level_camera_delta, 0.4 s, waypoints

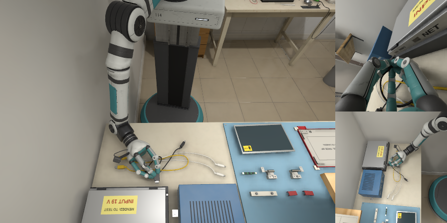R -50 666 166, 63 15 -76, 23 90 36, 9, tips 0 -12 147, 12 -4 146, 8 9 146, -6 12 147, -15 -6 148. Base. Camera 1525, 0 82 57, 100 0 0

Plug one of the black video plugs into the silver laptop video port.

R500505492498504503491t500506497i492503496m495494496r503491496l510504495 B499501500
